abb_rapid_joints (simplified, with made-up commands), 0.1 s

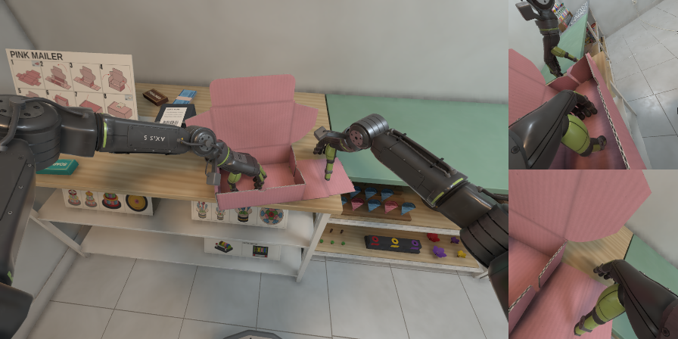R joints 62 28 -66 68 55 -58 29, 634 -141 31, -9 11 -99, 98 19 -7, 96, tips 15 -12 123, 21 106 124, 4 107 125, -12 107 122, -28 103 103. L joints 90 32 -120 84 -60 26 142, 518 81 17, 0 -1 -100, -35 94 -1, 46, tips 16 -15 124, 21 -74 125, 4 -77 125, -13 -78 121, -27 -80 109. Torso joints 427. Base. Head 7 48. Camera 101 10 574, 66 8 -75, 12 -99 0
T_ROB_R: MoveAbsJ [62.3,27.7,-65.5,67.9,54.7,-57.5,29.4], v10, fine, tool0;
T_ROB_R: g_MoveTo 96.0;
T_ROB_R: Set_thumb [14.8,-12.0,123.1];
T_ROB_R: Set_index [21.1,105.6,124.3];
T_ROB_R: Set_middle [4.3,106.6,124.9];
T_ROB_R: Set_ring [-12.5,106.6,122.0];
T_ROB_R: Set_little [-27.8,103.1,103.0];
T_ROB_L: MoveAbsJ [90.5,31.8,-120.5,84.1,-60.1,26.2,141.6], v10, fine, tool0;
T_ROB_L: g_MoveTo 45.9;
T_ROB_L: Set_thumb [16.1,-14.8,123.8];
T_ROB_L: Set_index [21.3,-74.2,125.2];
T_ROB_L: Set_middle [3.9,-77.3,125.1];
T_ROB_L: Set_ring [-12.6,-77.9,121.2];
T_ROB_L: Set_little [-27.2,-79.7,109.0];
Set_torso [426.9];
Set_base [0.0,0.0,0.0];
Set_head [6.9,48.1];

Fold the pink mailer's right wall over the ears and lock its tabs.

T_ROB_R: MoveAbsJ [60.7,27.4,-65.7,67.3,53.5,-55.8,29.6], v150, fine, tool0;
T_ROB_R: Set_thumb [14.9,-12.0,123.2];
T_ROB_R: Set_middle [4.4,106.7,124.9];
T_ROB_R: Set_ring [-12.4,106.6,122.0];
T_ROB_R: Set_little [-28.0,104.5,102.6];
T_ROB_L: MoveAbsJ [89.4,31.9,-120.4,83.7,-60.2,25.7,140.9], v50, fine, tool0;
T_ROB_L: g_MoveTo 45.0;
T_ROB_L: Set_thumb [14.8,-16.6,123.9];
T_ROB_L: Set_index [21.2,-76.1,124.7];
T_ROB_L: Set_middle [3.9,-77.4,124.7];
T_ROB_L: Set_ring [-12.6,-77.8,121.2];
T_ROB_L: Set_little [-27.2,-79.3,109.0];
